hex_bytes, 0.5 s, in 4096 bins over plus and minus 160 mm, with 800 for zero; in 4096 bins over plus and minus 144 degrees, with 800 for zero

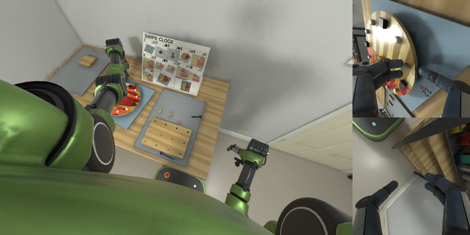R 358 851 181, -25 91 35, -52 -42 74, 56, tips 0 -37 145, 12 36 147, -12 36 147. L -360 707 621, -10 79 -61, 14 62 77, 28, tips 0 23 129, 12 -22 131, -12 -22 131. Base. Camera 1604, 0 89 46, 100 0 0

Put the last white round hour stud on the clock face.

8008008008008008008EC8008008008008008008008008008008157FB800800800CAD80080080080081180A80080C800800800800
